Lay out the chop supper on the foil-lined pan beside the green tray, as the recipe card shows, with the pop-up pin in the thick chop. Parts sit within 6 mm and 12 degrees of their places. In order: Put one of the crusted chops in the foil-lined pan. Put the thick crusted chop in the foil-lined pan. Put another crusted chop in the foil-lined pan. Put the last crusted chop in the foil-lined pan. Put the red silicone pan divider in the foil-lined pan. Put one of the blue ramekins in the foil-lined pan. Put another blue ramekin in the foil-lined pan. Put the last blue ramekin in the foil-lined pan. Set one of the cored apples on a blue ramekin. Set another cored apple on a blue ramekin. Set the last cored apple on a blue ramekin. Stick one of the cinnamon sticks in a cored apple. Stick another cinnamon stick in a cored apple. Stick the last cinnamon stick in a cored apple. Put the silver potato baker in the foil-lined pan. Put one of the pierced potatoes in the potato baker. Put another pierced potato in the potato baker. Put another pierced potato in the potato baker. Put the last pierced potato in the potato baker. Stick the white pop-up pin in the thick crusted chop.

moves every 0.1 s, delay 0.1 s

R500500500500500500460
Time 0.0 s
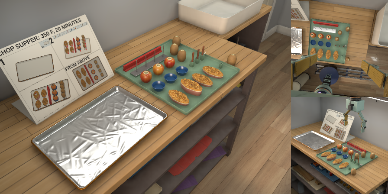C540 R571592521500600500571500571176e630461430

R501506498500500500460
R502515496500500500460
R503529493500499500460
R504541489500499500460
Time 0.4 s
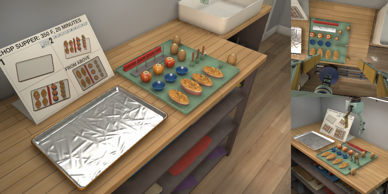C540 R572597520500600500571500571147e630461431

R505549487500499500460
R505553485500499500460
R506555485501499501460
R506555485
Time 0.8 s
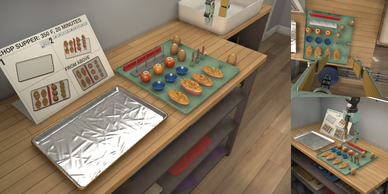C540 R574617515501600499570500572090e627464434

R507553484
R506555485500499500500
R505554486
R505552487
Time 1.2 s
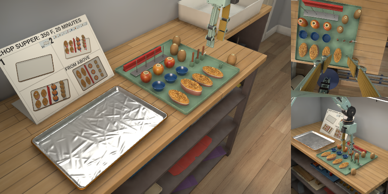C540 R576640508500600500569500573071e622469440

R504546488
R504539491500499500500
R502528495
R501518498
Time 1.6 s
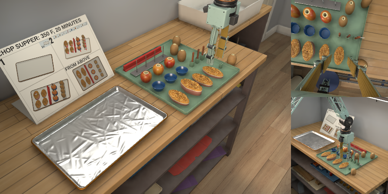C540 R578659504501600499568500573071e616477448

R500510499
hold
hold
hold
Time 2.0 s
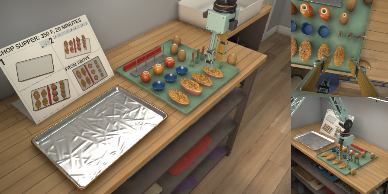C540 R578663504500600500568500573071e614479451

hold
R500508500
R500515499501500501500
R499521500
R500521499
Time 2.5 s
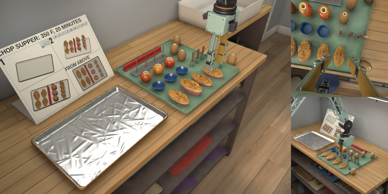C540 R578665504500600500568500573071e613481452

R500518500500500500500
R500512500
R500504500
R500502500
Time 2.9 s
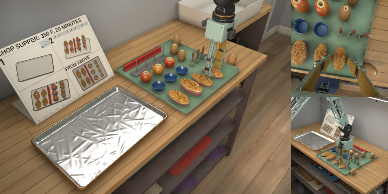C540 R578672504500600500568500573071e611485456

hold
hold
R500500500500500500479
hold
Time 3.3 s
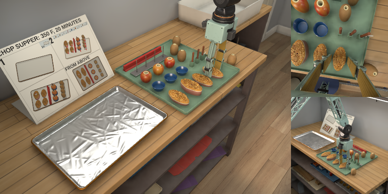C540 R578673504500600500568500573071e610485456

hold
hold
hold
hold
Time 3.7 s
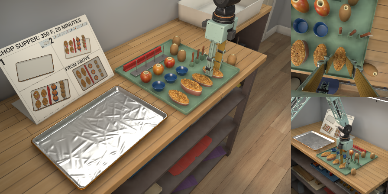C540 R578673504500600500568500573055e610485456

R500498500500500500495
R499490499
R496481497
R484475489
R470474481
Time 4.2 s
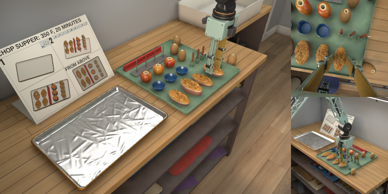C540 R577668503499600501568500573054e611483454

R460479473
R454485470
R452491469
R452493468
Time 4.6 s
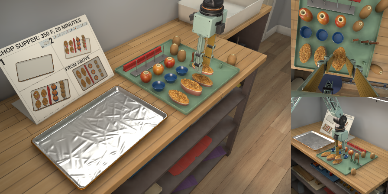C540 R560660492501600501568498573054e605478442

R452495468
R451497468499499502500
R451499468
R451499468
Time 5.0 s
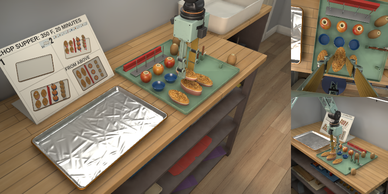C540 R540658479501600501568498574054e594479433

R451499468
R451500467
R451500468
R451500468
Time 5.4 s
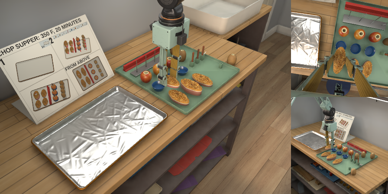C540 R520658466501600501568498574054e583482424

R451500468
R451501468
R451501468
R451500468
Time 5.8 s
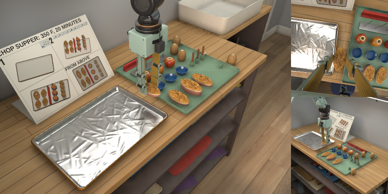C540 R500658453501600501568498574054e572487416

R451500468499499502500
R451501469
R452501468
R452501468
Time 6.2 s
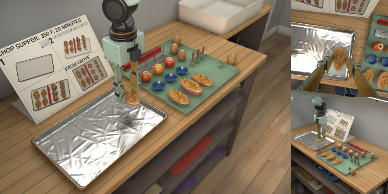C540 R479658439501600500567499574054e562493407

R451501468
R451501469
R451502469
R451502469
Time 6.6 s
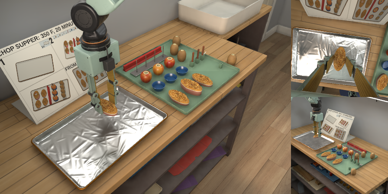C540 R459658426501600500567499574054e551502400

R453504469
R455505471
R462507475
R471508481
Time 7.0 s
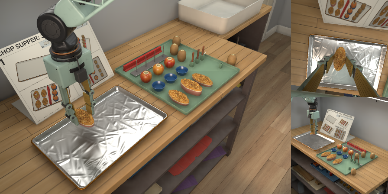C540 R440659414501600500567499574054e540514392

R484510490
R493511497
R499508501
R501503501
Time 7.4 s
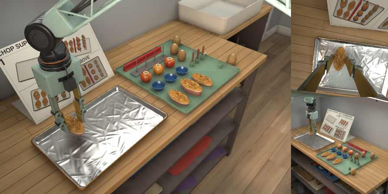C540 R434663410500600500567500574054e535522389

hold
hold
R498506500500499499500
R497513499
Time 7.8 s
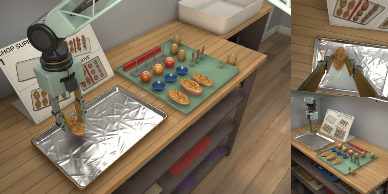C540 R434664410499600500567500574054e536521390

R497519499
R499518500
R500515500
R500512500
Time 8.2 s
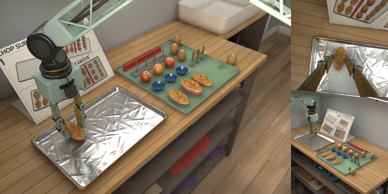C540 R433671410501600500566500575054e533526390

R500506500
hold
hold
R500500500500500500517
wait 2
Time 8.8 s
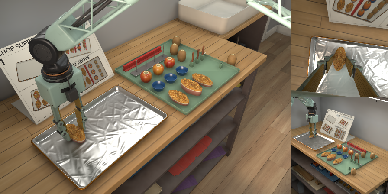C540 R433673410500600500566500575054e532528390

hold
hold
hold
R501495500
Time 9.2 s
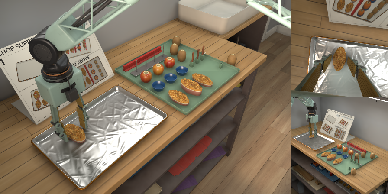C540 R433673410500600500566500575072e532528390

R502486501
R510478506
R523476513500501500500
R536479521
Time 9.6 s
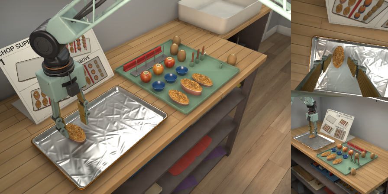C540 R436667411500600500566500575072e534524390

R544483525
R548489527
R550493528
R550495528500501498500
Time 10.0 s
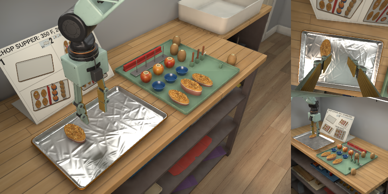C540 R454661421498600500567501574072e546508395

R550497528
R550498528
R550498529500501498500
R549498528
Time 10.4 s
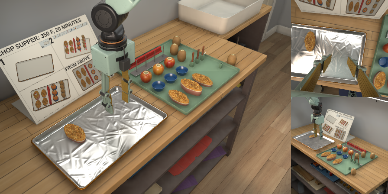C540 R475660433498600500568501574072e557497402

R549498528
R549498528
R550497529500501497500
R550497528
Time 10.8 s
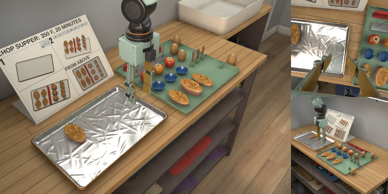C540 R495659444498600500568502573072e568488410

R549498528
R549498528501501498500
R550498529
R550498528
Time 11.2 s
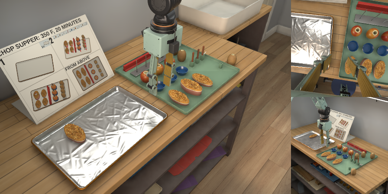C540 R516658455498600500569501572072e579482417

R550499528
R548500528500501498500
R547501527
R540504524
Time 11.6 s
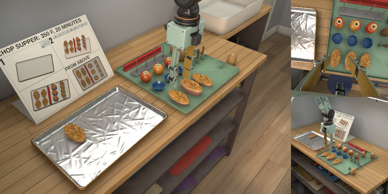C540 R536657467498600500570501571072e590477424

R532507518
R521509512
R510512506
R502509502
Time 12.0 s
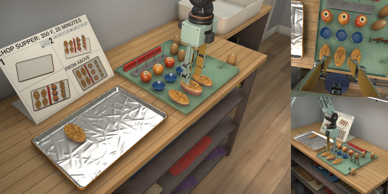C540 R548660473499600499570501571072e597476431

R499505500
R500501500
hold
hold
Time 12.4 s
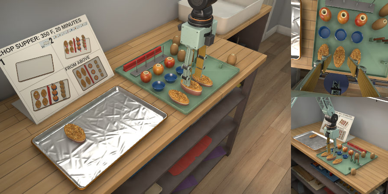C540 R548662474500600500570500571072e595478432

R499509500500501500500
R499517500
R499519500
R499513499
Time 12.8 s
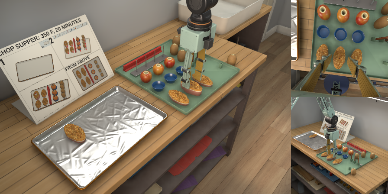C540 R548667474500600500571500571072e593480434

R500506499
R500503500
hold
hold
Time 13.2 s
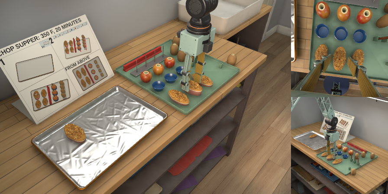C540 R548669473500600500571500571072e591482435

R500500500500500500478
R500500500
hold
hold
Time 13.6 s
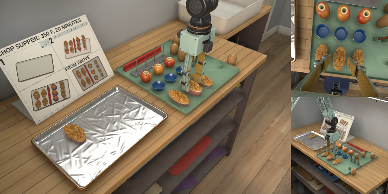C540 R548669473500600500571500571066e592482435

hold
hold
R500499500
R499491499
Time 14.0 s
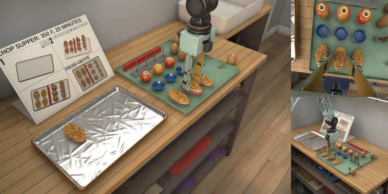C540 R548669473500600500571500571054e592482435

R496481497
R483473489
R469473481
R458478475500499499500
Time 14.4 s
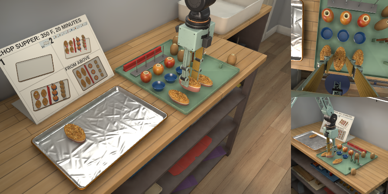C540 R544661471499600500571500571054e593478431

R453486471
R450491470
R450494469
R450495469499499502500
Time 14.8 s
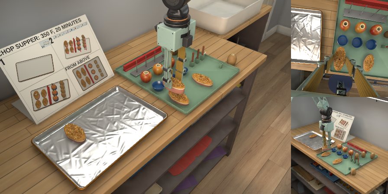C540 R524656459502600501570498571054e586478420

R450497469
R450497469
R450499469
R450500469500499502500
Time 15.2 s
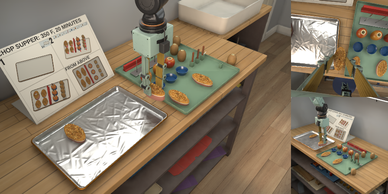C540 R504654446502600500570498572054e575482412

R450500469
R450500468
R450500469499499502500
R450500469
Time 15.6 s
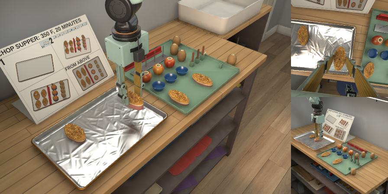C540 R483654433502600501569498572054e564489403

R449501469
R450501469
R450501470
R450501469500499502500
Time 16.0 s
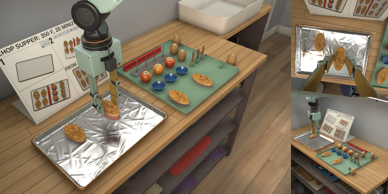C540 R462654421502600500568498573054e553498396

R450501469
R450502470
R450502470499499503500
R451503471
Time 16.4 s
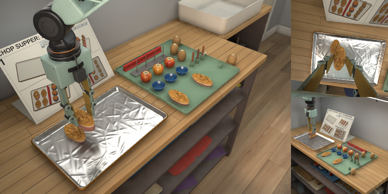C540 R442654408503600501568498573054e542511388

R454505472
R461507476500499502500
R470509481
R483510490
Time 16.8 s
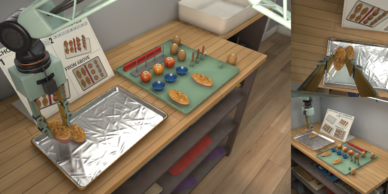C540 R424656397502600501567498574054e532526382

R493511497
hold
R501502501
hold
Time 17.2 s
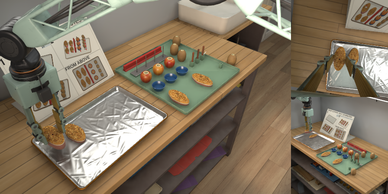C540 R421660396500600500567499574054e529531381

R500500500
hold
hold
R500506501
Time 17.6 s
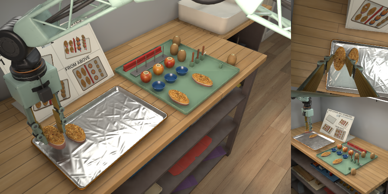C540 R421660395500600500567500574054e529531381

R500513501
R500519501
R500518500
R500514500500501501500
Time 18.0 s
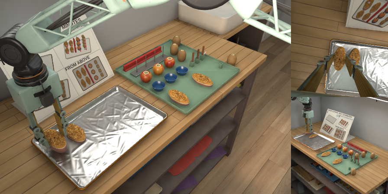C540 R421666396501600500567499574054e528534381

R500511500
R500505500
hold
hold
